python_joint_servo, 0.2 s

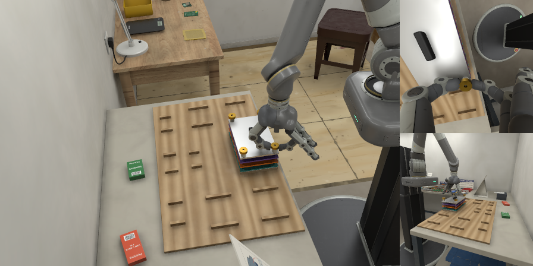R joints 23 21 42 138 -38 34 -137, 398 93 96, 0 0 -100, -99 17 0, 19, tips 0 -24 157, 30 116 165, 0 19 159, -30 120 161. Torso joints 813. Base. Camera 560 1025 966, 6 -76 -65, -100 -2 -7
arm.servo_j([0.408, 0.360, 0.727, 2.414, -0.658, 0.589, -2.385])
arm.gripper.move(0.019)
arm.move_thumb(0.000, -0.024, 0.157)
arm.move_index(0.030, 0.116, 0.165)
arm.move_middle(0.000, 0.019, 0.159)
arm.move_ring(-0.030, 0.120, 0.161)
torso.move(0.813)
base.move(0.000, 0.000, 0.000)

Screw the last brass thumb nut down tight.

arm.servo_j([0.319, 0.337, 0.633, 2.410, -0.573, 0.574, -2.019])
arm.gripper.move(0.004)
arm.move_thumb(0.000, -0.015, 0.153)
arm.move_index(0.030, 0.110, 0.168)
arm.move_middle(0.000, 0.004, 0.153)
arm.move_ring(-0.030, 0.112, 0.167)
